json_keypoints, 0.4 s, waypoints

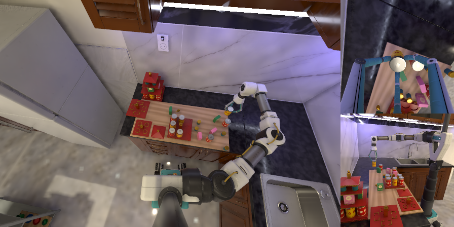R 604 -516 152, 0 0 -100, -95 30 0, 45, tips 0 -26 198, 25 14 199, -27 16 199. Base. Camera 42 -11 1136, 46 2 -89, 2 -100 -1
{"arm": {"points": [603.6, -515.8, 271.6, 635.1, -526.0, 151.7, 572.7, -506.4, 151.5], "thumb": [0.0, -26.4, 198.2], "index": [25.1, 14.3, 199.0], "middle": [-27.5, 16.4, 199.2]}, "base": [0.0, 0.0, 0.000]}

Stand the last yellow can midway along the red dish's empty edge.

{"arm": {"points": [541.5, -359.4, 318.4, 565.8, -365.2, 198.3, 516.2, -353.9, 198.5], "thumb": [0.0, -7.6, 192.8], "index": [-2.0, 1.3, 190.1], "middle": [1.6, 0.1, 189.3]}, "base": [-0.1, 0.0, 0.000]}
